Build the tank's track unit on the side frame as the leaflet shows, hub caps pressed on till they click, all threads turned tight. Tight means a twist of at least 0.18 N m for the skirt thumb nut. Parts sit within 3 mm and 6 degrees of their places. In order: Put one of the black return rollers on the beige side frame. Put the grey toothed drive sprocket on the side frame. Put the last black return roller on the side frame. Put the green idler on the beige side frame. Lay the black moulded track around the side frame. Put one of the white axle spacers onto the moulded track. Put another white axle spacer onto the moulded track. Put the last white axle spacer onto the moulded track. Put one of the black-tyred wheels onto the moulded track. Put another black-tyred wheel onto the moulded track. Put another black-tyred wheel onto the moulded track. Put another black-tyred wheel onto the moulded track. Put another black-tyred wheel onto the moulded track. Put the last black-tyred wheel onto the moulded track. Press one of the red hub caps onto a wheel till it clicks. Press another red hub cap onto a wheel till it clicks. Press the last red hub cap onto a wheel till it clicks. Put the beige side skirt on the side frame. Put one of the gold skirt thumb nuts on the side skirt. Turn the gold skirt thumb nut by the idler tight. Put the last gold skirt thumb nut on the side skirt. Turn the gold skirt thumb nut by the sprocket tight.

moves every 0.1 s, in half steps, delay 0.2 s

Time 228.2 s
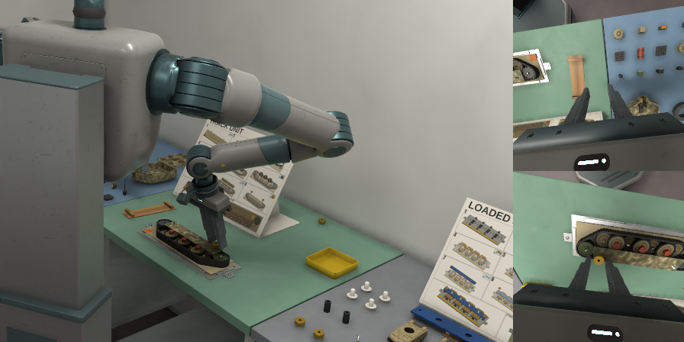C520 R488704645521596520432500573034e554614628 L418688733500600500430500572044e346582707

R498502494485500517500
R494504492472500531500e544450468
R494502492470500536500e546444466
R492498496474500531500e537454472
R494498496483500521500
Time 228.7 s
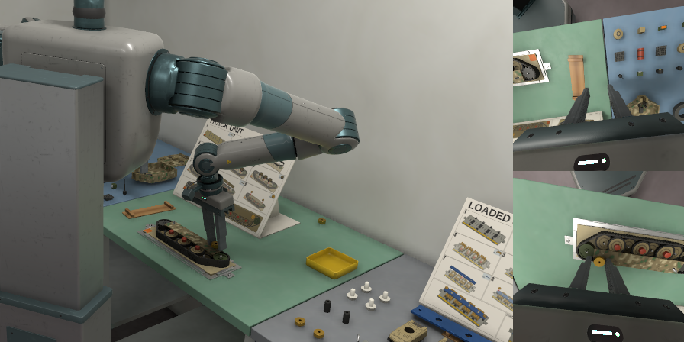C520 R488705644509599508431501573034e559608625 L418688733500600500430500572044e346582707

hold
R496498498
R498498498500500502466
hold
R500498498
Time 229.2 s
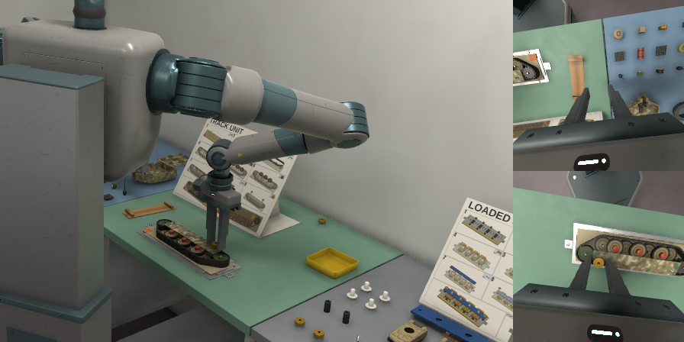C520 R487705644500600500431500573033e562605622 L418688733500600500430500572044e346582707

hold
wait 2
R500500498500546500500
R500500498500592500500
R500500498500628500500e504542468
R500500498500640500500
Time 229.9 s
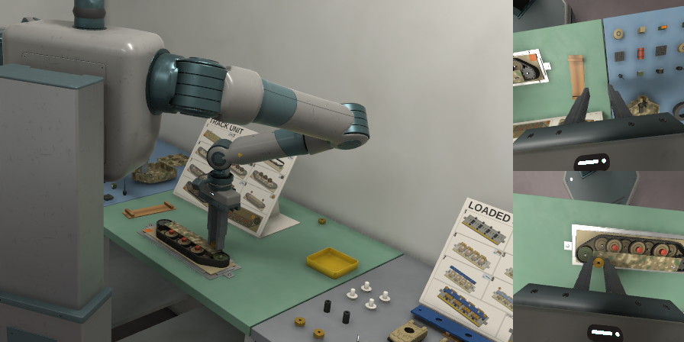C520 R487705644500600500448500585025e563607620 L418688733500600500430500572044e346582707

R500500498500644500500
R500500498500644500500e500544466
R500500498500644500500
R498500498500644500500
R498500500500644500500
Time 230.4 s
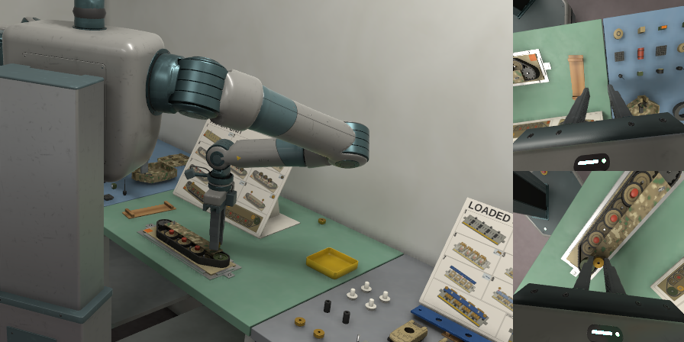C520 R487705644500600500546500589025e563617613 L418688733500600500430500572044e346582707

R500500500500644500500e494542468
R500500500500644502500
R500500500500644500500
R500500500500644500500e490542468
R500500500500644500500
